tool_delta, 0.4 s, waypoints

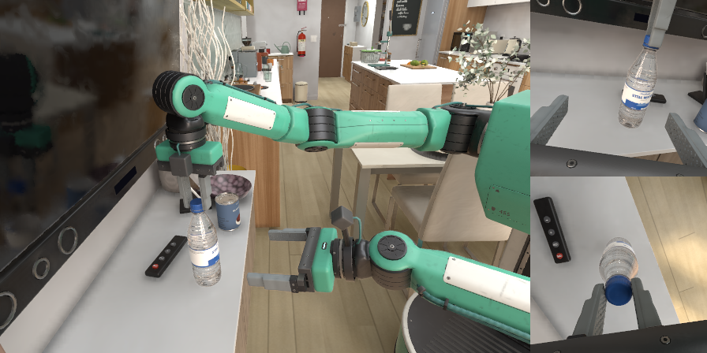R -143 304 523, 0 100 2, 97 0 -26, 29. L -10 366 433, -94 17 29, 30 -1 95, 110. Camera 1214, -1 44 90, 100 3 0

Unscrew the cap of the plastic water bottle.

R446543498500500500489 L500500500
